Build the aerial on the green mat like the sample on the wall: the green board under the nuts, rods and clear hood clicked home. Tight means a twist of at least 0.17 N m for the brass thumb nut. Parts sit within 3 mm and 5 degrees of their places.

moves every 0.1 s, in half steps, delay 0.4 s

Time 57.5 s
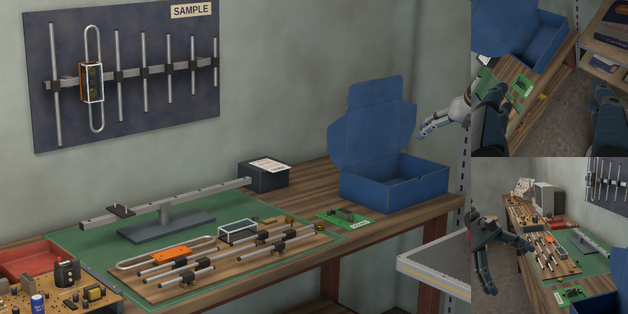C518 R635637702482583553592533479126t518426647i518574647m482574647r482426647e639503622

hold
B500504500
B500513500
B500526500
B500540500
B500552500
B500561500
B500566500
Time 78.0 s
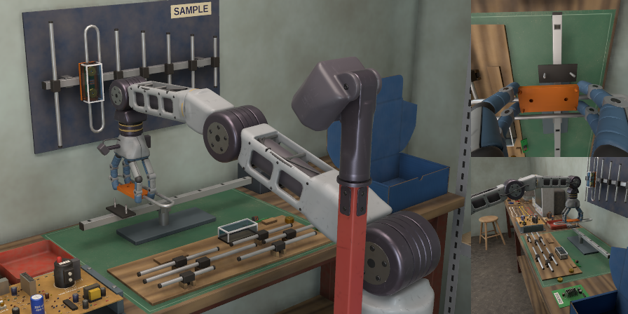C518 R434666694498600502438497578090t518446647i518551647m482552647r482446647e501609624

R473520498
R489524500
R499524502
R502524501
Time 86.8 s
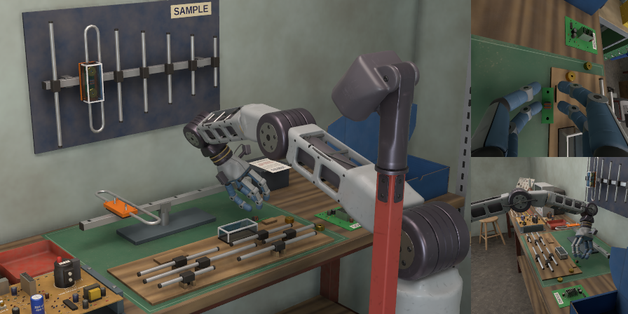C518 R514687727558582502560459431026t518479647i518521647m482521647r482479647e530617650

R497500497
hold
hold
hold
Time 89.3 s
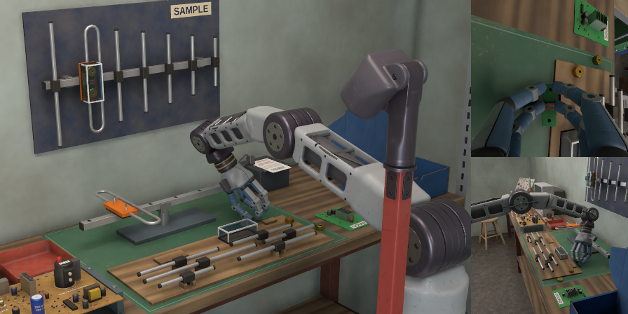C518 R514694726552585495563458435000t518491644i518507644m482514647r482486647e533617653

Rt500495502i500507503m500498500r500502500
Rt500497501m500497499r500503499
hold
Rm500496499r500504499
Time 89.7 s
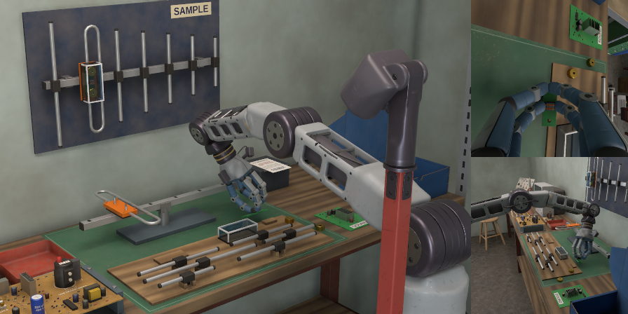C518 R513687727552585495563458435000t518492644i518505643m482514647r482486647e533617653

B500504500
Rr500505499 B500517500
Rm500495498 B500533500
Rr500506498 B500547499
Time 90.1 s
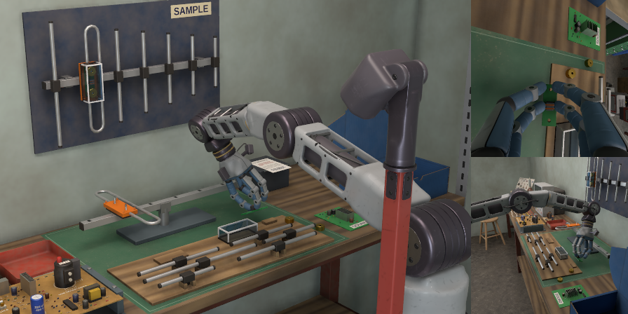C518 R513686727552585495563458435008t518488646i518512646m482514647r482486647e533617652

B500552499
Rm500494498 B500548499
Rr500507497 B500535500
B500517500
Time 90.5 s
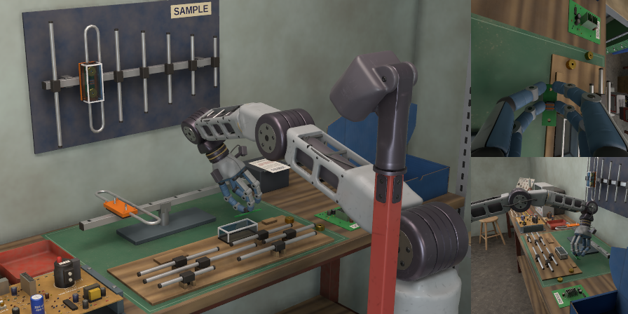C518 R505686720552585495563458435008t518488646i518512646m482514647r482486648e524617646

Rm500493497r500508497
Rm500492497
hold
Rm500491497r500509497
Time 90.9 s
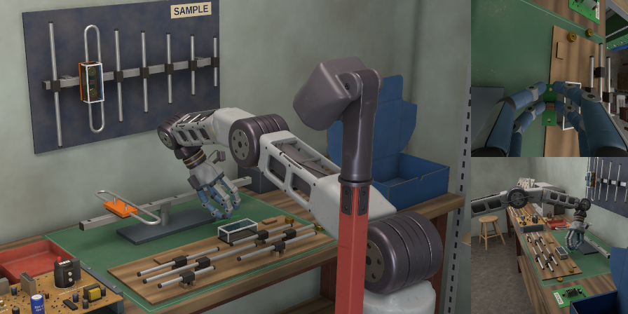C518 R493686710552585495563458434008t518488646i518512646m482514647r482486647e512617636

hold
Rr500509496
Rm500490496r500510496
hold
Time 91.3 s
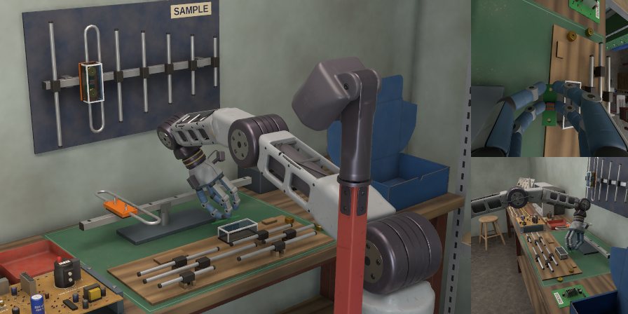C518 R494686711552585495563458434008t518488646i518512646m482514647r482486647e513617637

Rm500489496
Rr500511495
R493492495502494501500m500488495
R477478487503482503500
R455462476506468507500r500512495
R439458468509456510500m500487495
R431458461508446512500r500513495
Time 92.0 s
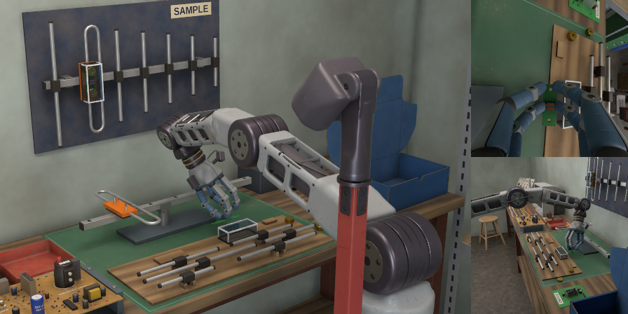C518 R494686711552585495563458435008t518488646i518512646m482514647r482486647e513616636

R430460458508444514500
R430462458508444514500m500486494r500514494
R430462460507444516500
R427466461504444517500m500485494
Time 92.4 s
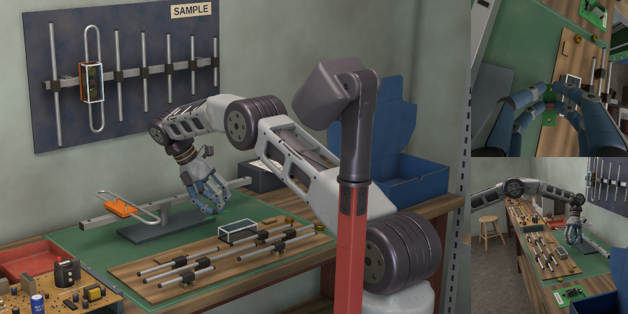C518 R484680706547587512579464450008t518488646i518512646m482514647r482486647e510596626

R429468462502444516500r500515494
R429470462501444515500
R431470463498444516500m500484493
R431472463498444516500r500516493
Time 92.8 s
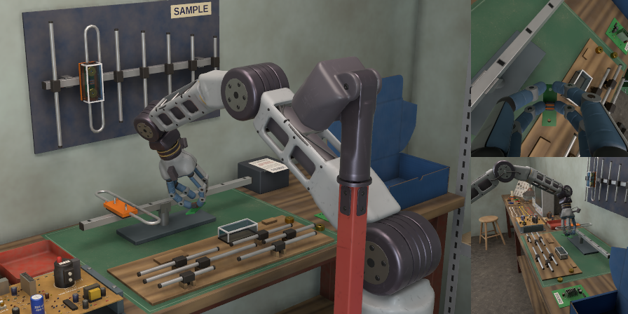C518 R471673700533590530594473479008t518488646i518512646m482514647r482486647e510583616

R433474463496444516500
R432478465494444515500m500483493r500517493
R433484468492446514500
R441490471493452512500m500482492r500518493
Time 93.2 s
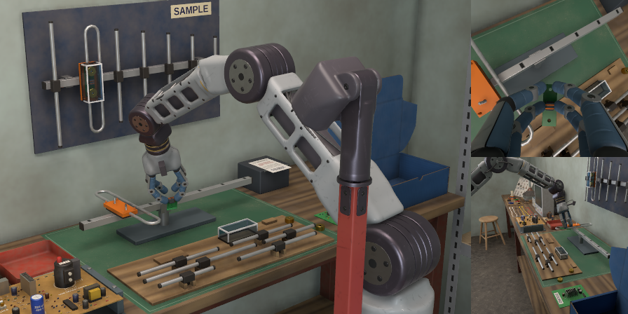C518 R454666691506592539596485522008t518488646i518512646m482514647r482486647e513571606

R455502478495464509500
R473508487495478507500
R487506495499490504500m500481492r500519492
hold
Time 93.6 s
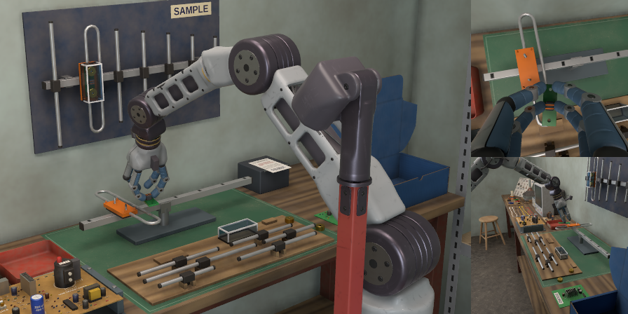C518 R440662684483593534582495557008t518488646i518512646m482514647r482486647e514568603

Rm500481491r500519491
Rm500480491r500520491
hold
hold
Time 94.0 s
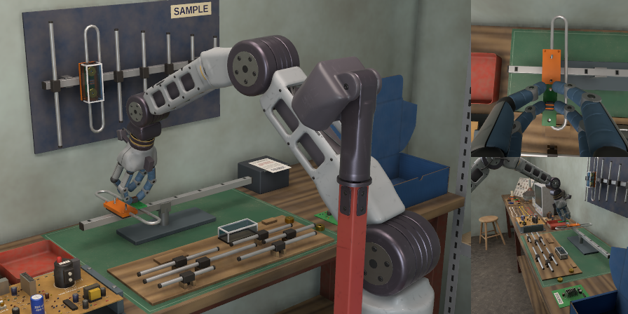C518 R435663682475592529574499567008t518488646i518512646m482514647r482486648e514569604

R487502518499500502500m500479490r500521490
R472502539
R460506555499498502500
R457504556499498502500r500522489
R461510551m500478489
R470514540499500502500
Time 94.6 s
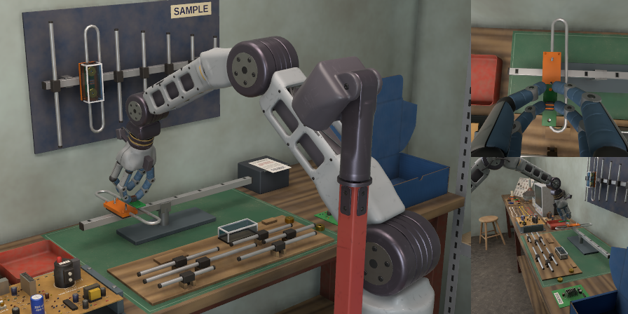C518 R433663684474592529574499567008t518488646i518512646m482514647r482486647e513570604

R483520521m500477489
R495524509r500523488
R500526500
R500528500m500476488
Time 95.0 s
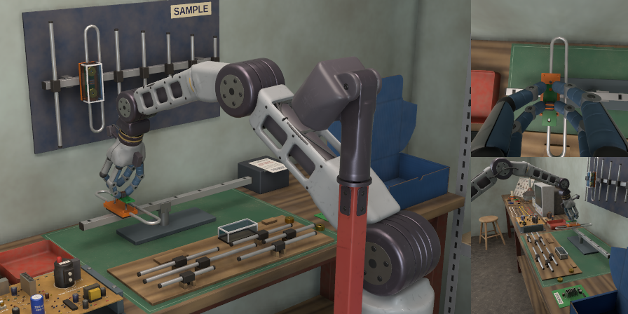C518 R425664694474592528573500568008t518488646i518512646m482514647r482486647e508582612

R500518500r500524488
hold
Rm500475487r500524487
Rr500525487
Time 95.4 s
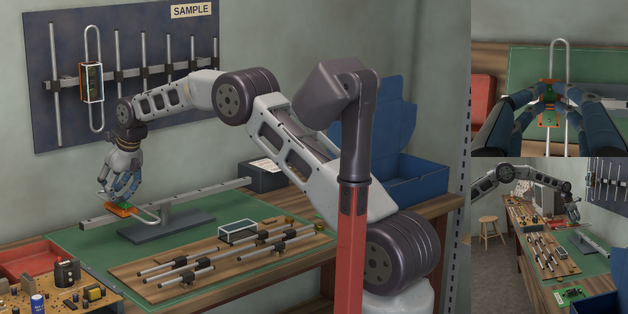C518 R424669696473592528573501568008t518488646i518512646m482514647r482486647e505587615

hold
Rt500496500i500504500m500479487r500521487
Rt500492500i500508500m500483488r500517488
Rt500490500i500510500m500487489r500512489
Rt500490500i500511500m500491492r500508491
Rm500493493r500506493
Ri500504500m500498497r500503497
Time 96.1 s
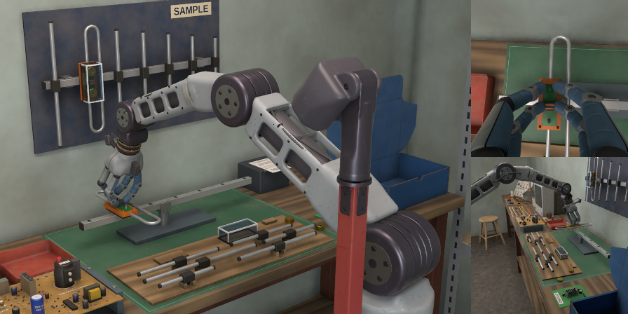C518 R423671696473592528573501568015t518484646i518515646m482515646r482486646e505587615

Rm500500499r500501500
Rm500502501r500498501
Rm500504502r500496502
Rm500506503r500494503
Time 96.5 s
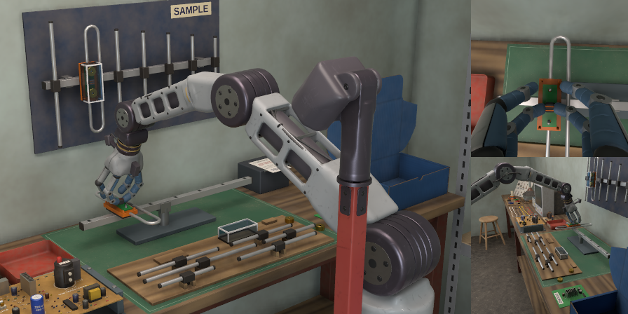C518 R423671696473592528573501568035t518474646i518526646m482513641r482486640e505587615

Rm500509504r500491504
Rm500508504r500492504
hold
R500496500m500503501r500497501
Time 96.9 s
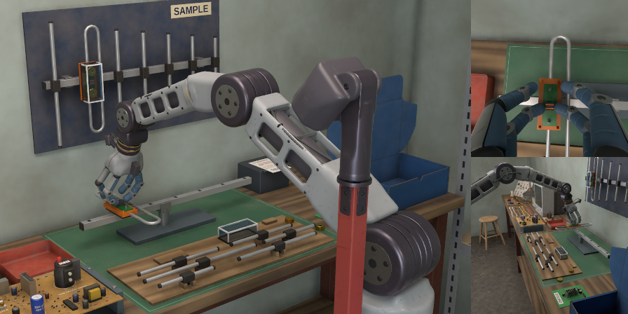C518 R424671696473592528573501568036t518474646i518526646m482516642r482484642e505587615

R502478501
R510460502
R533456508500498500500
R563468515500496500500
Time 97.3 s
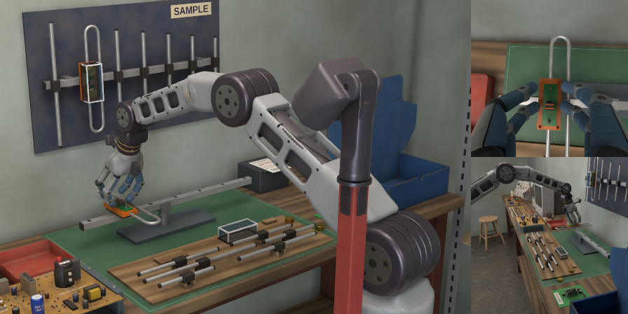C518 R424670696473592528573501568036t518474646i518526646m482525646r482475646e505587615

R590482522
R607494524500496500500
R613504524500494500500
R612510526500494500500
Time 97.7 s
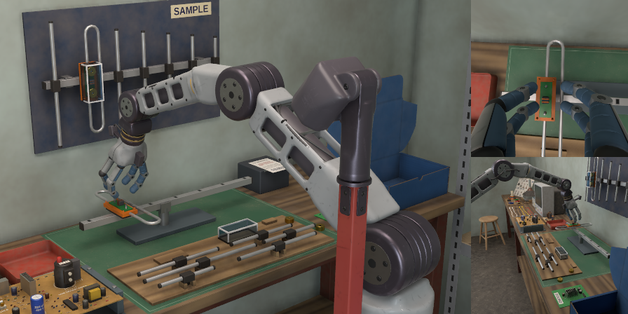C518 R430663698473592528572501569036t518474646i518526646m482526646r482474646e510581614

R612514526500494500500
R612516526500494500500
R612518526502494501500
R612522526503494499500
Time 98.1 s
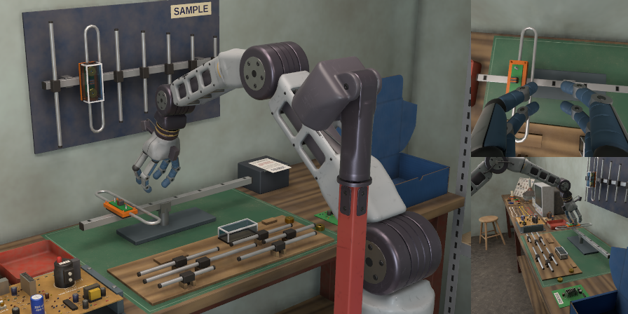C518 R449663702471592527570501571036t518474646i518526646m482526646r482474646e519574615

R612522526501494498500
R610524525501494498500
R610526525500496500500
R610528525500496500500
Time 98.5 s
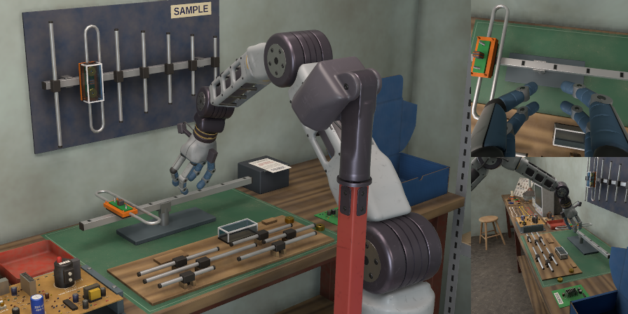C518 R474667708470591527567500574036t518474646i518526646m482526646r482474646e534567617

R610530525500494500500
R608532524500494500500
R608534524501494498500
R606536526501494498500
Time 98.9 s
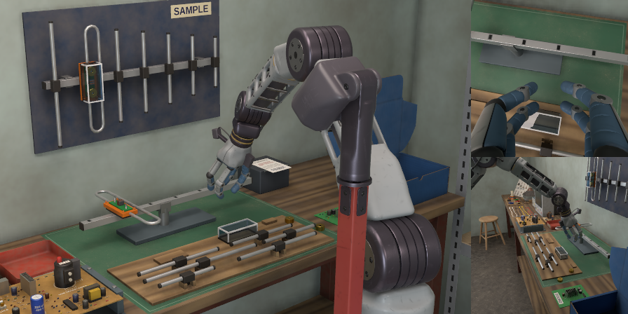C518 R497672713469591526564500577036t518474646i518526646m482526646r482474646e544566621

R600538523
R588540521502496501500
R565538514
R543536510
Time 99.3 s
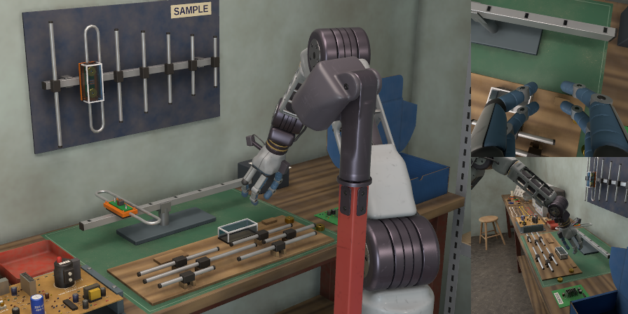C518 R516678717469591525561499579036t518474646i518526646m482526646r482474646e552568624

R519520505
R506508502
hold
hold
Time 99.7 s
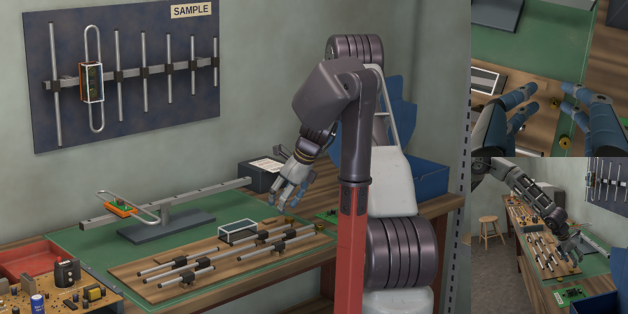C518 R532686721468591525559499581036t518474646i518526646m482526646r482474646e561572630

hold
R496514505499500502500
R495526509499498504500
R495534507
R499528502501500503500
R500520500
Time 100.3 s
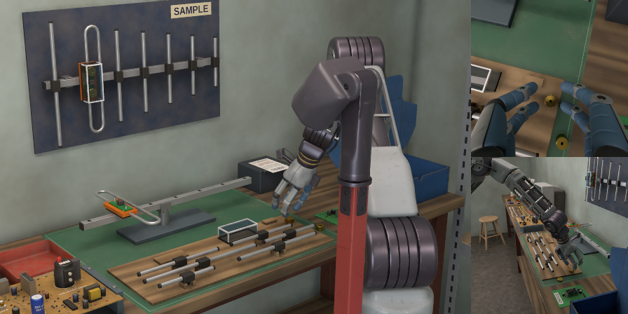C518 R534687721468591525559499581036t518474646i518526646m482526646r482474646e562574631

hold
hold
Rt500501500i500499500m500499500
Rt500505500i500495500m500495500r500504500
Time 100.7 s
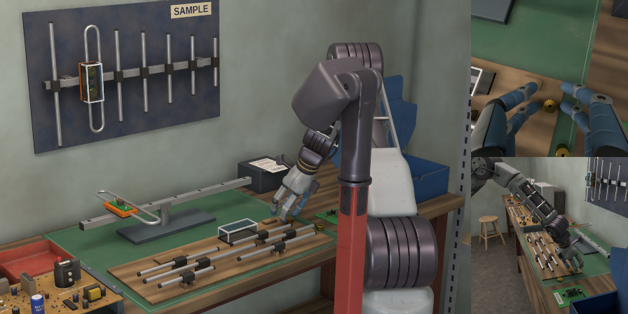C518 R533693722466591525559500581036t518474646i518526646m482526646r482474646e562577634

Rt500508500i500492500m500492500r500507500
Rt500504500i500495500m500495500r500510500
Rt500504500i500495500m500501500r500510500
Rt500503500i500496500m500501499r500505500
Rr500506499
Rt500501500m500497499r500503499
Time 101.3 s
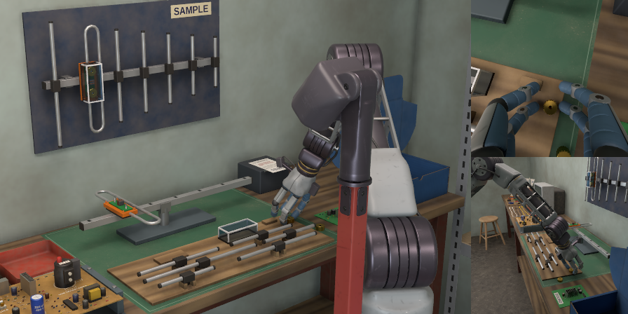C518 R533694722465591525559500581027t518479646i518522646m482523647r482474646e562577634

Rt500504498i500493497m500490498r500510497
Rt500509496i500486494m500483495r500517494
Rt500512495i500483492m500480493r500521492
Ri500488495r500518493
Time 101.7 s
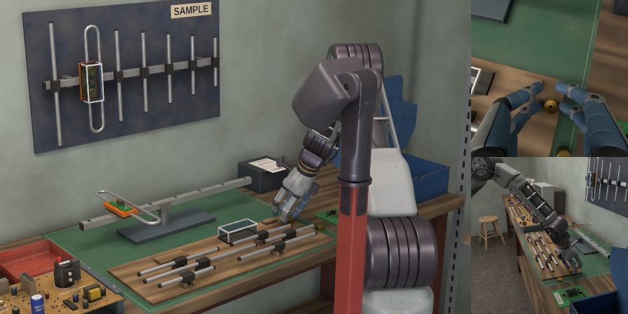C518 R533693722465591525559501581017t518483646i518516646m482523646r482478647e562577634

R498500499t500504499i500494498
R498488499t500498502i500503502m500492498r500508498
R500474500t500494503i500509504m500498500r500502500
R500466500t500493503i500511504m500497501r500501501
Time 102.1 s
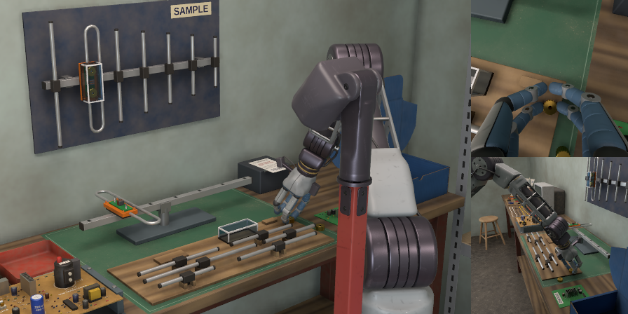C518 R533694723466591525559500581000t518491643i518505641m482518645r482483645e562577634

R500472500i500509503m500496501r500502501
R500484500
Ri500502501m500495500r500504500
Rm500495499r500505499
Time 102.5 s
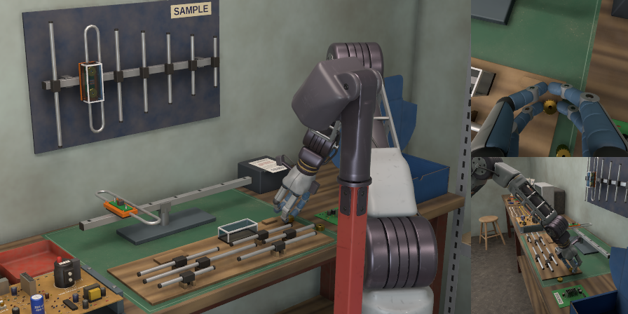C518 R533690723466590525559500581005t518488645i518509644m482519646r482482646e562575633

Rm500494499
Rm500494498r500506498
R488494498500498500500
R469484492500494500500m500493497r500507498
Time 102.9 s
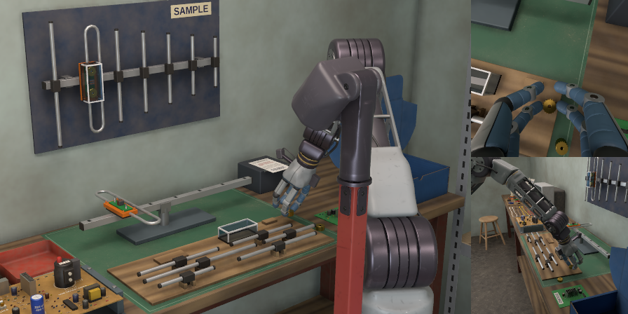C518 R533688722466591525559500581015t518484647i518516646m482518648r482481648e562574632

R440474488500490500500
R415470482500486500500m500493497r500508497
R396470480500484500500
R391470477502484501500m500492497
R391472477501482503500r500508497
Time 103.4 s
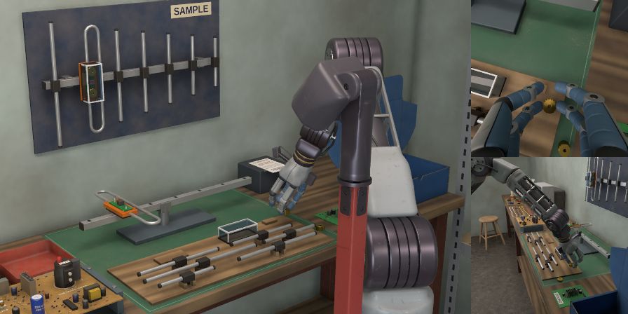C518 R527685721465590524556500583016t518484647i518516647m482518647r482481648e560573631

R391472477499482502500m500491497r500509497
R389474477499482502500
R387474476502482501500
R389476477501482503500m500490496r500510496
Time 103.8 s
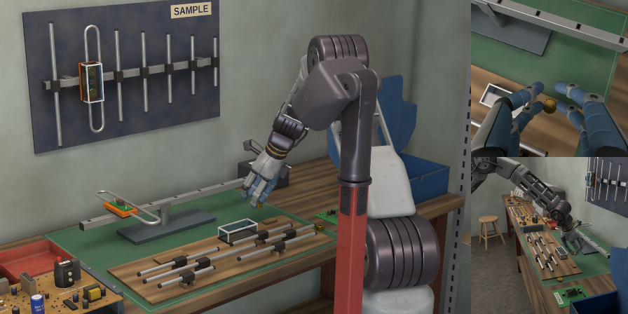C518 R506679717462590520546499589016t518484647i518516647m482518647r482482647e550571627

R388478479499482502500
R389478477499482502500r500511496
R389478477501482503500m500489496
R389476477501482503500
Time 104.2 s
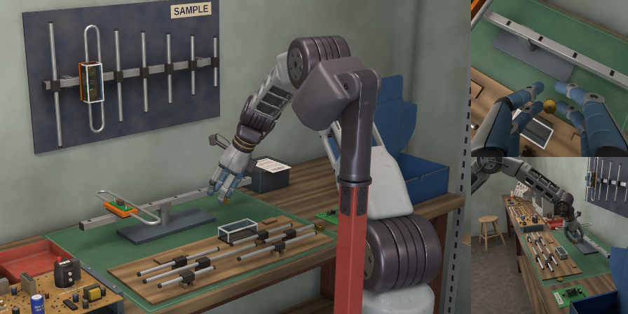C518 R486674713460590516536499593016t518484647i518516647m482518647r482482647e542572626

R388482479499482502500r500511496
R386480478499482502500m500488496r500512496
R388482479501482503500
R393482478501482503500
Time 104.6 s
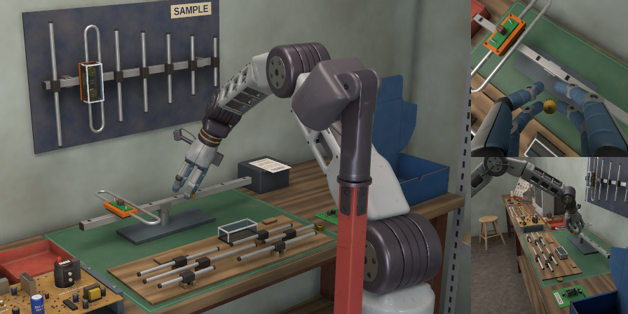C518 R460669707457589510522500597016t518484647i518516647m482518647r482482647e530577624

R399486478501484503500m500487496r500513496
R415492482500486500500
R437498486500490500500
R462502494499494502500m500486495
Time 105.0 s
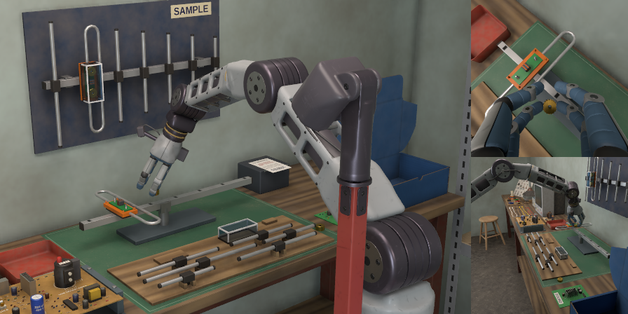C518 R440666703455589506512500599016t518484647i518516647m482518647r482482647e521583625

Rr500514495
R496500500
hold
Rm500485495r500515495
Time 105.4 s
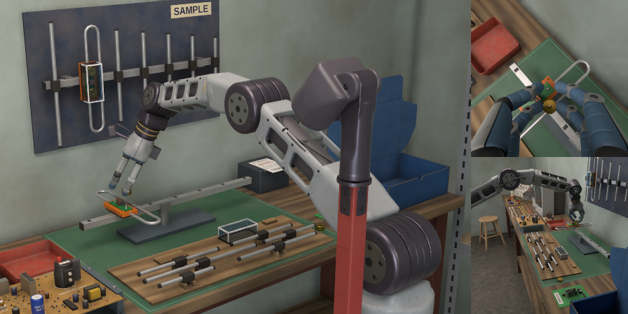C518 R424665700455589501502500600016t518484647i518516647m482518647r482482647e511595626

hold
Rr500515494
Rm500484494
hold
R498500499r500516494
R485502499503510499500
R470506499503522497500m500483494
